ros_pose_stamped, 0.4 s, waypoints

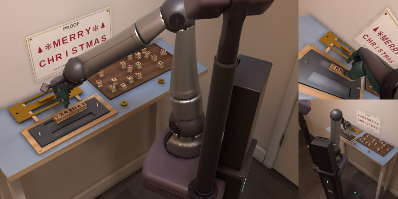R 503 51 72, 1 -2 -100, 90 -43 2, 12, tips 15 27 124, 16 66 125, 7 43 74, -10 40 65, -21 39 59. Base. Camera -205 874 1013, 31 -68 -66, -90 -43 2
pose: {position: {x: 0.5031, y: 0.0513, z: 0.0721}, orientation: {x: 0.845, y: 0.535, z: -0.002, w: 0.011}}
gripper: {position: 0.0123}
thumb: {thumb_x: 0.0153, thumb_y: 0.0274, thumb_z: 0.1243}
index: {index_x: 0.0156, index_y: 0.0661, index_z: 0.1255}
middle: {middle_x: 0.0066, middle_y: 0.0433, middle_z: 0.0740}
ring: {ring_x: -0.0097, ring_y: 0.0403, ring_z: 0.0655}
little: {little_x: -0.0211, little_y: 0.0387, little_z: 0.0595}
base: {forward: 0.0000, left: 0.0000, turn_left: 0.000}

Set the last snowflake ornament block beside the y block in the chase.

pose: {position: {x: 0.4914, y: -0.0643, z: 0.0756}, orientation: {x: 0.866, y: 0.499, z: -0.002, w: 0.005}}
gripper: {position: 0.0121}
thumb: {thumb_x: 0.0156, thumb_y: 0.0275, thumb_z: 0.1243}
index: {index_x: 0.0155, index_y: 0.0658, index_z: 0.1255}
middle: {middle_x: 0.0066, middle_y: 0.0433, middle_z: 0.0742}
little: {little_x: -0.0209, little_y: 0.0387, little_z: 0.0595}
base: {forward: 0.0000, left: 0.0001, turn_left: 0.000}
